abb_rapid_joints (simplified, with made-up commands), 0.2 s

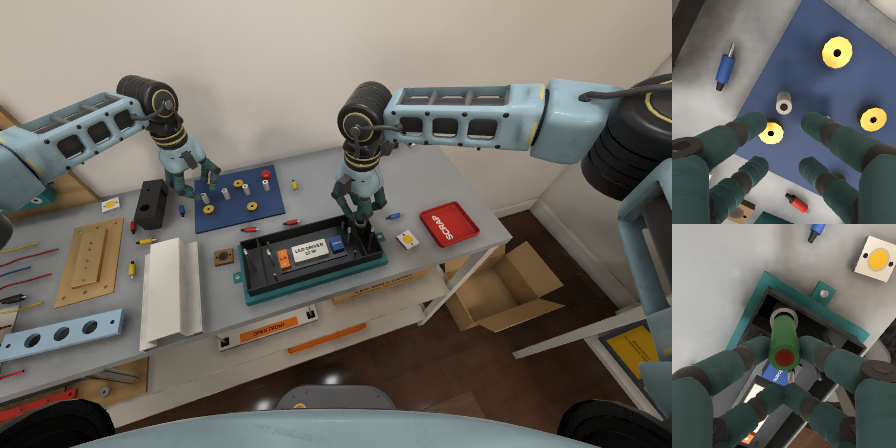R joints 99 20 -106 89 -82 77 19, 481 -42 910, 0 0 -100, -66 -75 0, 14, tips 19 -15 131, 19 15 131, -19 5 127, -19 -6 128. L joints 84 46 -92 68 -92 82 -19, 572 322 877, 0 0 -100, 74 -67 0, 23, tips 18 19 131, 19 -20 131, -19 -19 131, -19 19 131. Torso joints 678. Base. Head 0 55. Camera 127 1 1367, 57 0 -82, 0 -100 0
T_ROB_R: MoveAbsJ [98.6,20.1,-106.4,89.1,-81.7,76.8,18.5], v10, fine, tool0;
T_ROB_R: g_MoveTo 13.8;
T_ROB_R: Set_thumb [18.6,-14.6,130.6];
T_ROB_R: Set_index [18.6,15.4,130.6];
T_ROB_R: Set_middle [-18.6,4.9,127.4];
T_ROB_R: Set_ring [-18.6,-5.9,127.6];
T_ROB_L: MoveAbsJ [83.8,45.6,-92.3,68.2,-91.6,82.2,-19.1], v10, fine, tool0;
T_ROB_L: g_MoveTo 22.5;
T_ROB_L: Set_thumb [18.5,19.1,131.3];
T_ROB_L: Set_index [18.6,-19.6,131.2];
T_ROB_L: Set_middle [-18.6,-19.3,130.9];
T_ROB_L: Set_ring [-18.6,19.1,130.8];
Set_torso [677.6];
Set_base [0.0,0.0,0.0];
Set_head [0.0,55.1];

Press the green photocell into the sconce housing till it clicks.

T_ROB_R: MoveAbsJ [98.6,20.4,-106.5,89.4,-81.8,76.7,18.5], v10, fine, tool0;
T_ROB_R: g_MoveTo 0.0;
T_ROB_R: Set_thumb [18.6,0.4,124.3];
T_ROB_R: Set_index [18.6,-9.1,118.7];
T_ROB_R: Set_middle [-18.6,-8.3,119.6];
T_ROB_R: Set_ring [-18.6,8.2,120.4];
T_ROB_L: MoveAbsJ [83.8,45.7,-92.3,68.5,-91.7,82.0,-19.0], v10, fine, tool0;
T_ROB_L: g_MoveTo 22.9;
T_ROB_L: Set_thumb [18.5,19.3,131.3];
T_ROB_L: Set_index [18.6,-20.0,131.1];
T_ROB_L: Set_middle [-18.6,-19.6,131.0];
T_ROB_L: Set_ring [-18.6,19.4,130.9];
Set_base [0.1,0.1,0.0];
